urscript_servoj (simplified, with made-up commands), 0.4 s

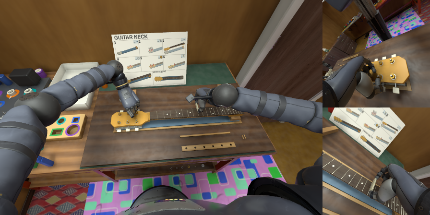R joints 50 63 -70 126 32 -72 71, 477 -244 969, 0 1 -100, 100 -8 0, 24, tips 16 20 124, 16 72 125, 6 45 63, -10 43 56, -22 42 51. L joints 72 12 -90 48 112 -96 -123, 525 82 915, -2 -1 -100, 92 38 -2, 10, tips 20 -29 107, 18 -64 108, 7 -44 68, -10 -42 59, -22 -40 54. Torso joints 788. Base. Head -9 54. Camera 122 -12 1492, 58 -9 -81, -16 -99 0
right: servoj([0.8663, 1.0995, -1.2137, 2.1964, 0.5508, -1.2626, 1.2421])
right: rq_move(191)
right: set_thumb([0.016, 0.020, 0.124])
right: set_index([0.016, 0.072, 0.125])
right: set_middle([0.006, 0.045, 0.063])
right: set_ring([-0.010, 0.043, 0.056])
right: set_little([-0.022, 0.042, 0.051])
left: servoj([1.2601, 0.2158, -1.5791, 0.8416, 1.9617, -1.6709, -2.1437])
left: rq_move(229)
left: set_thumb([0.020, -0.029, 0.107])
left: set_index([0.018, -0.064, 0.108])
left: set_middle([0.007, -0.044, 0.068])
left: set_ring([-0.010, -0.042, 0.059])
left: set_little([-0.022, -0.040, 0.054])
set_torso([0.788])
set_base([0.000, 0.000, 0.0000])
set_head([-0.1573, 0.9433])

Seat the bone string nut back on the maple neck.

right: servoj([0.8670, 1.0968, -1.2141, 2.1982, 0.5491, -1.2675, 1.2435])
right: rq_move(233)
right: set_thumb([0.017, 0.034, 0.122])
right: set_index([0.017, 0.059, 0.122])
right: set_ring([-0.011, 0.043, 0.056])
right: set_little([-0.021, 0.041, 0.052])
left: servoj([1.2440, 0.2310, -1.5755, 0.8365, 1.9542, -1.6564, -2.1447])
left: rq_move(252)
left: set_thumb([0.017, -0.034, 0.107])
left: set_index([0.019, -0.057, 0.108])
left: set_middle([0.006, -0.044, 0.075])
left: set_ring([-0.010, -0.040, 0.066])
left: set_little([-0.021, -0.039, 0.059])
set_base([0.000, 0.000, -0.0006])
